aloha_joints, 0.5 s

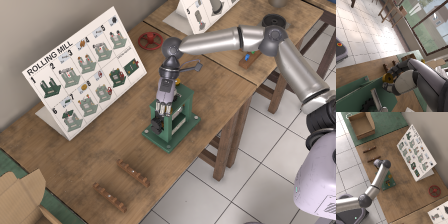R joints 116 48 56 74 -33 -71 -77, 535 -183 195, 0 0 -100, 3 100 0, 23, tips 11 22 104, 18 57 105, 3 57 105, -10 51 102. Torso joints 732. Base. Camera 350 571 1241, 14 -57 -81, -97 -24 0
[2.031, 0.837, 0.980, 1.294, -0.584, -1.241, -1.351, 0.28, 0.011, 0.022, 0.104, 0.018, 0.057, 0.105, 0.003, 0.057, 0.105, -0.010, 0.051, 0.102, 0.732, 0.000, 0.000, 0.000]

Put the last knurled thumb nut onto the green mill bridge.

[2.551, 0.768, 0.393, 1.838, -1.084, -0.471, 0.141, 0.10, 0.013, 0.037, 0.100, 0.017, 0.048, 0.103, 0.004, 0.051, 0.104, -0.010, 0.051, 0.102, 0.733, 0.000, 0.000, 0.000]
